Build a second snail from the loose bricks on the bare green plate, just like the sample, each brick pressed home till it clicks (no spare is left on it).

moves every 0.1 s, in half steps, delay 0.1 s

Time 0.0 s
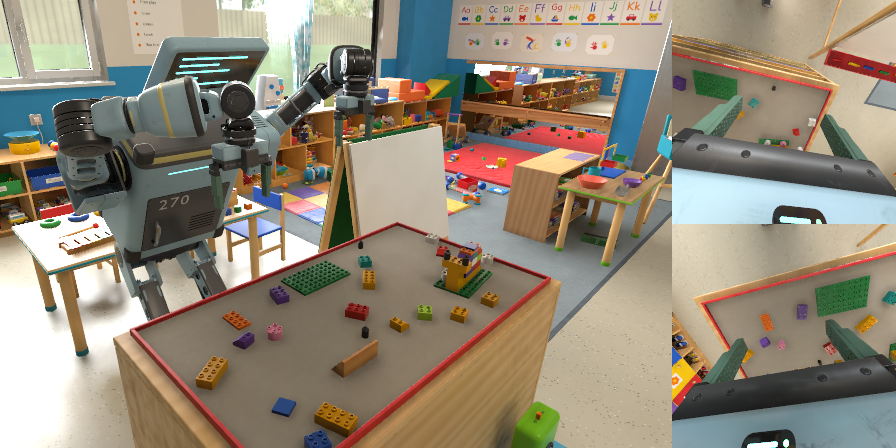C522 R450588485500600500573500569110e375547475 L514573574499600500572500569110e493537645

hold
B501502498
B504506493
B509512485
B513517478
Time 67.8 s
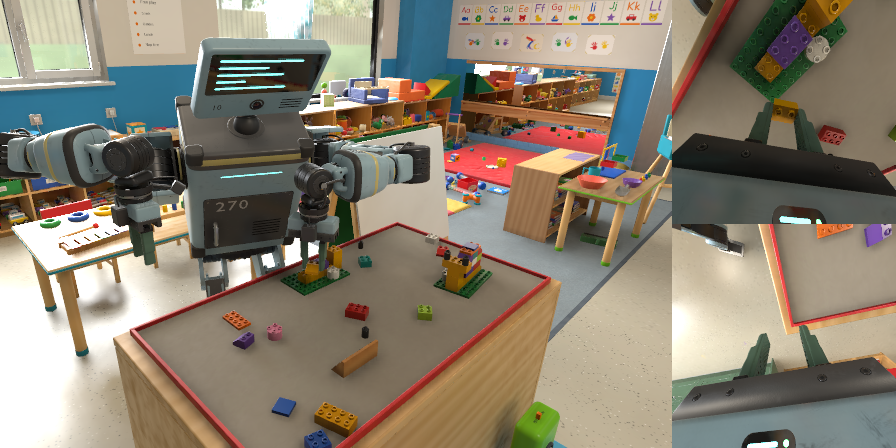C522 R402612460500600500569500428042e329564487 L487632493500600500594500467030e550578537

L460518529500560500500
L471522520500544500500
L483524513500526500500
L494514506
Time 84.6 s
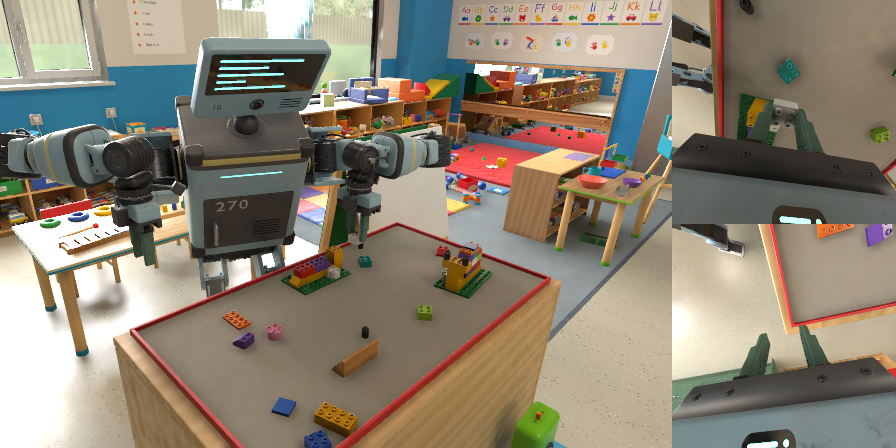C522 R402612460500600500569500428042e329565486 L513625521500600500571500429030e573578574

L403506452
L409514456498502502500e444492409
L419522461498504502500
L444526475
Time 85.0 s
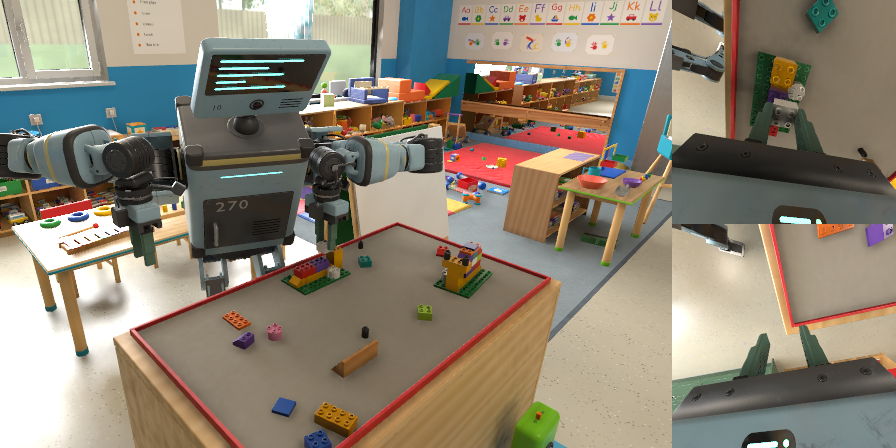C522 R401612460500600500569500428042e329565486 L493627511500600500569500428030e562576551

L471526488
L490518495
hold
hold
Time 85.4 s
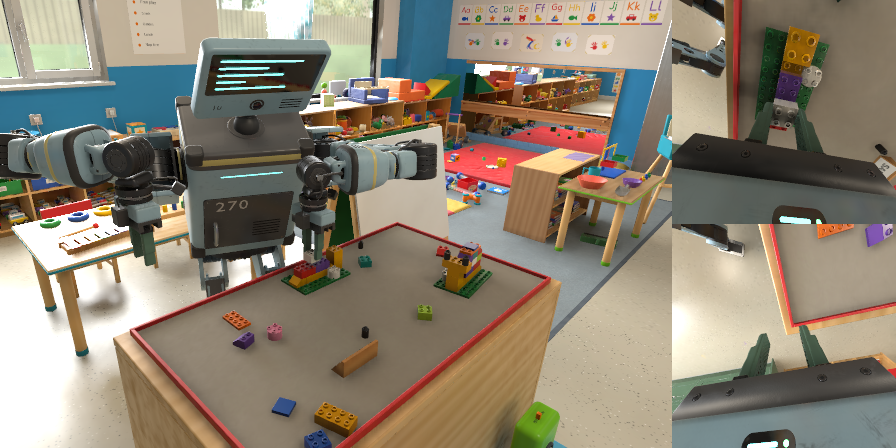C522 R402612460500600500569500428042e329565486 L487632508500600500569500427030e556578543

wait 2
L502506500
L502512500
L500510502
L500506502
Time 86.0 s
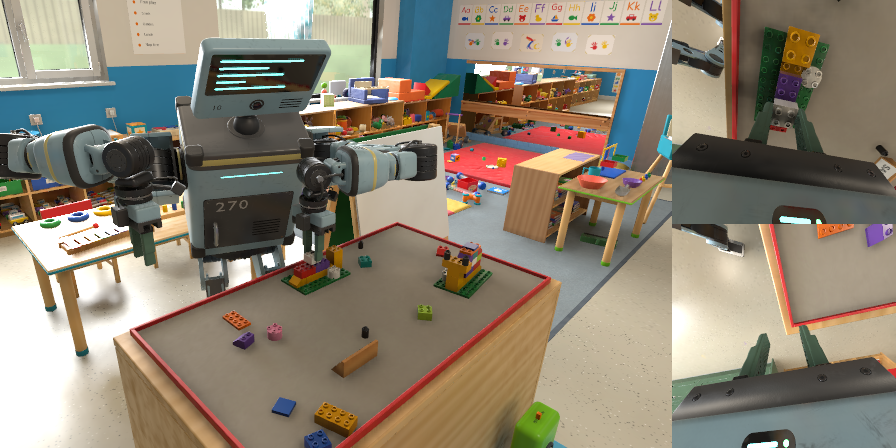C522 R401612460500600500569500428042e329565486 L487633508500600500568500427030e556578543

L500506500
L500508500
L500512500
L500518500
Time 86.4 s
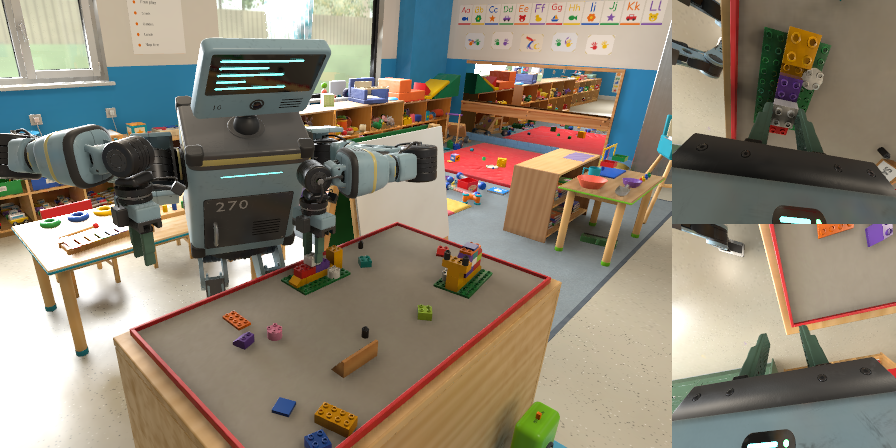C522 R401612460500600500569500428042e329565486 L487634509500600500569500427030e557579543

L500526500
L500534500
L500536500
hold
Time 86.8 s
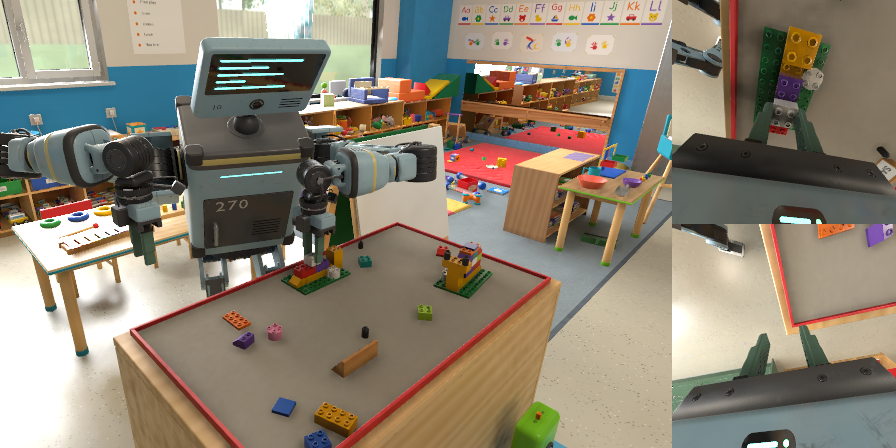C522 R401612461500600500569500428042e329565486 L487634509500600499569499427031e557579543

hold
hold
L500514500
L500498500
L500494498
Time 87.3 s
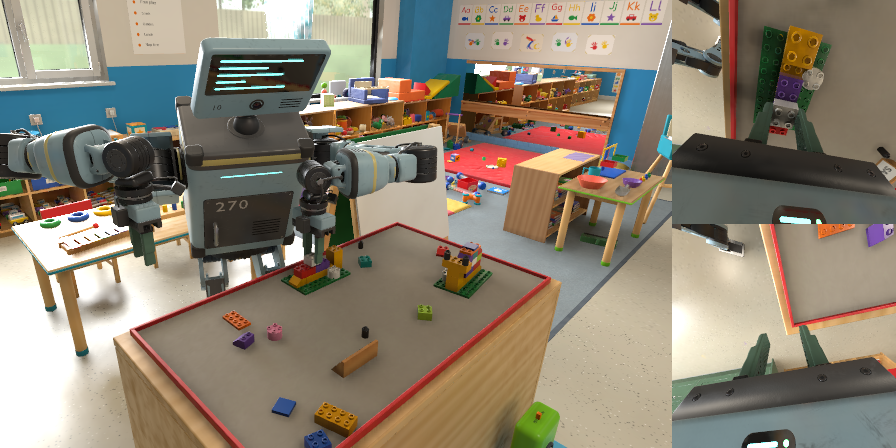C522 R401612460500600500569500428042e329565486 L487635509500600499569500427030e557580544

L498494498498500500500
L498498500
L500502500
L502506498
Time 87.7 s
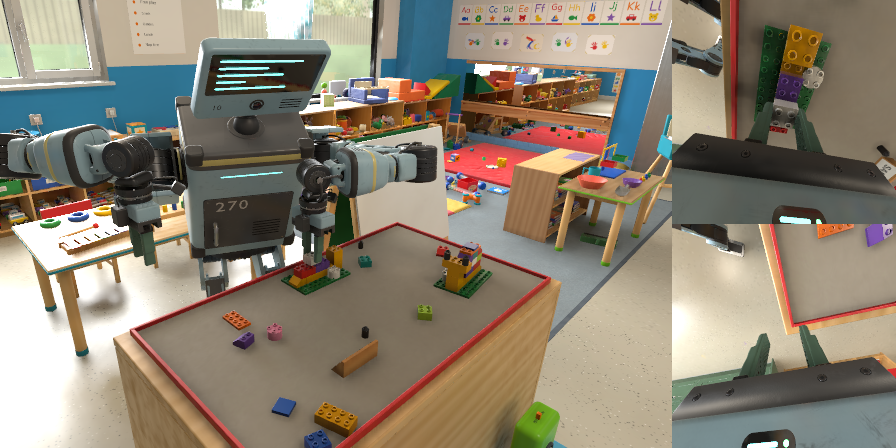C522 R401612460500600500569500428042e329565486 L487634508500600499568499427030e557579543

L500508500
L500512500
L500518500e498504498
L500526500e498504498
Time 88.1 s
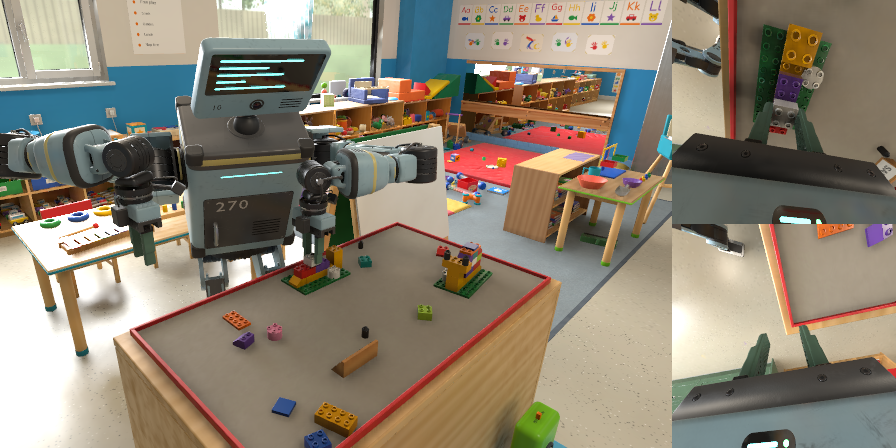C522 R401612460500600500569500428042e329565486 L487635508499600499569499427030e557579543

L500534500e500514498
L500534502
hold
hold
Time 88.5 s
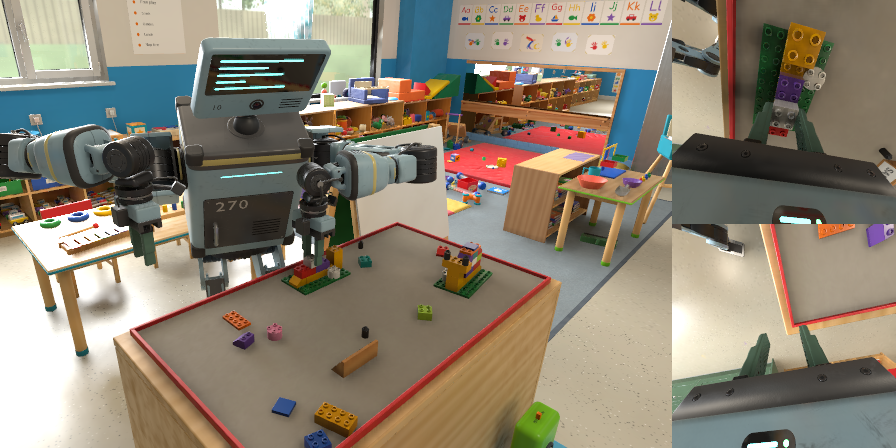C522 R401612460500600500569500428042e329565486 L487636508499600498569499427031e557580544

hold
R488482497 L500512500
R472466498 L500504500500500500512
R448468499 L500502500
R428480499 L500496498500502500520
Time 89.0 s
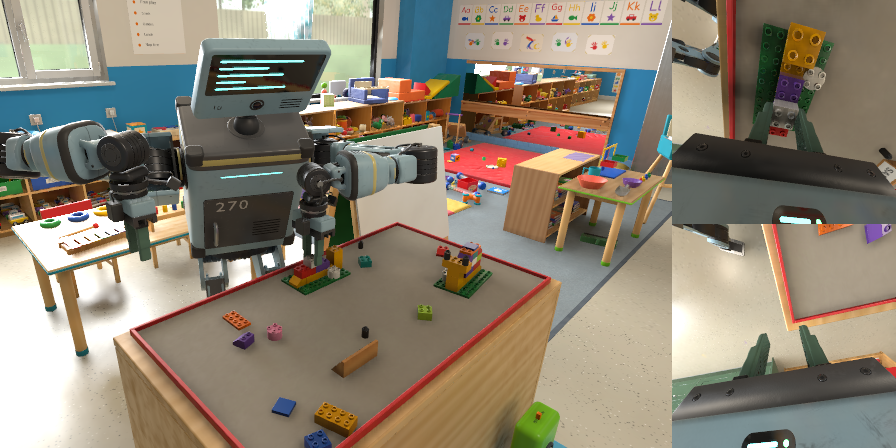C522 R398608460500600500569500428042e327565488 L487636508499600498569499427034e557580543

R422502499e448522539 L495466486500512500500
R432522500 L490440467500524498500
R454530499 L480446435500544498500
R476530498 L472470410500564498500
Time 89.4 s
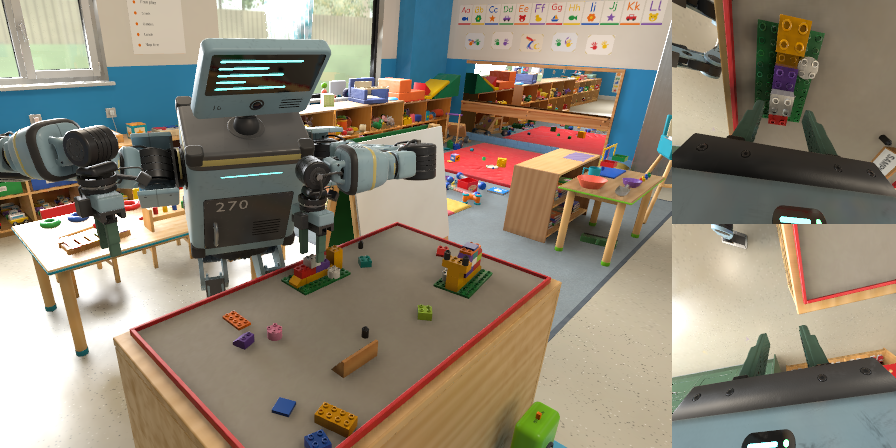C522 R383608460500600500569500428042e317569496 L486629505500600498562499421054e555577542

R492520499 L472488398500572498500e438498446
L471498396500574500500e435500448
L470504398500574500500
L470512398498574498500
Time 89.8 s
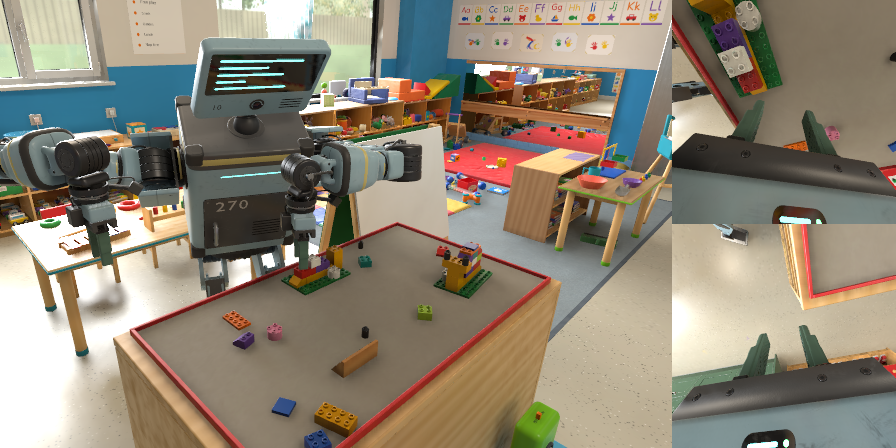C522 R380612460500600500569500428042e314572497 L480625484499600500515500401054e542576531

L469520396498574498500
L472524398498574498500
L474530405498568498500
L474534411498562498500
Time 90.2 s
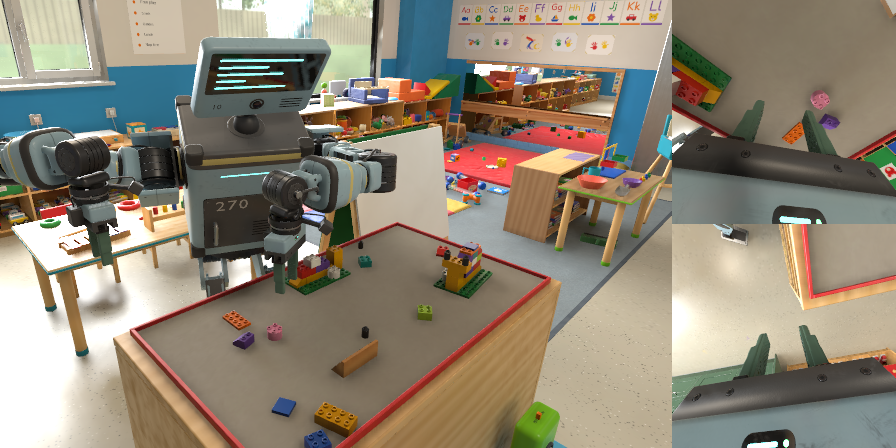C522 R380612460500600500569500428042e314572497 L473629459500600501455500411054e519581518

L480540431498548500500
L487544457498532500500
L497532478498516498500
L499514492498506498500
